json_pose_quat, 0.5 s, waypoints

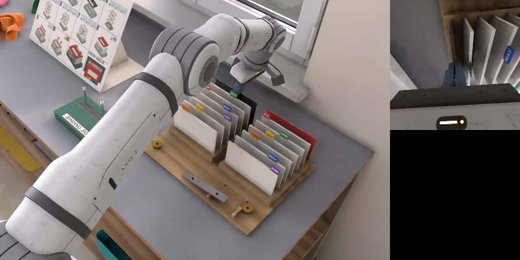R 801 53 107, 4 26 -97, -99 17 0, 2. Camera -30 -309 826, 62 36 -70, 56 -83 6
{"arm": {"position": [0.801, 0.053, 0.107], "rotation": [0.100, -0.639, 0.758, 0.086], "gripper": 0.002}}

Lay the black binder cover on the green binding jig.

{"arm": {"position": [0.801, 0.059, 0.155], "rotation": [0.100, -0.639, 0.759, 0.073], "gripper": 0.000}}
